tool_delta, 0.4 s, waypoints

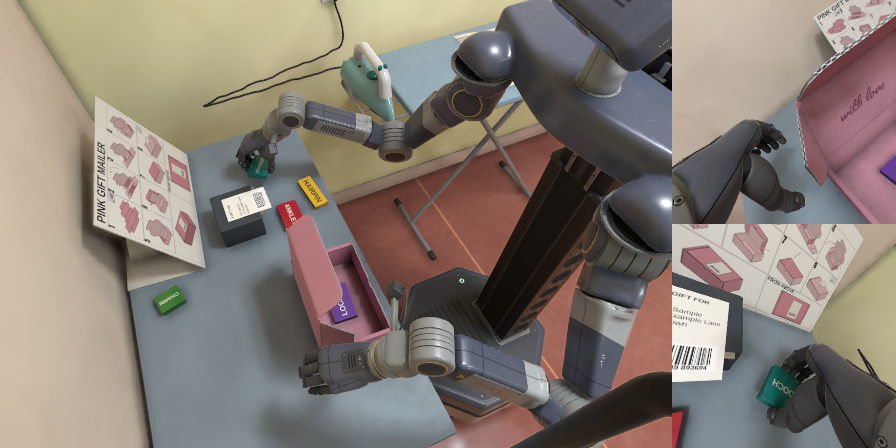R -245 901 840, 0 100 0, -98 0 18, 50, tips 15 14 124, 21 80 125, 4 80 125, -13 80 122, -27 77 109. L -33 811 257, -20 97 15, 98 18 13, 75, tips 14 -2 125, 21 -92 125, 4 -92 125, -13 -92 122, -27 -90 109. Base. Camera 954, -3 81 58, 100 3 0

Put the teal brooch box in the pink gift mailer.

R534448455500500480485t501512498i500493499m500497499r500498500l500500499 L500500500500500500501t500500500i500500500m500500500r500500500l499497499 B500500500
